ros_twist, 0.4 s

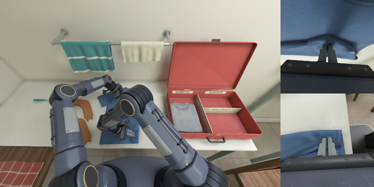R 329 52 27, 1 -61 -79, -100 -1 -1, 4. L 627 123 32, 1 -51 -86, 100 0 1, 4. Base. Head 0 50. Camera 51 2 776, 64 0 -77, 0 -100 0

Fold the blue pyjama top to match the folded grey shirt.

right_twist: {linear: {x: -0.008, y: -0.009, z: -0.003}, angular: {x: 0.00, y: 0.00, z: 0.00}}
right_gripper: {position: 0.006}
left_twist: {linear: {x: 0.001, y: -0.010, z: -0.004}, angular: {x: 0.00, y: 0.00, z: 0.00}}
left_gripper: {position: 0.000}
cmd_vel: {linear: {x: 0.000, y: 0.000}, angular: {z: 0.000}}
head: {pan: 0.00, tilt: 0.00}
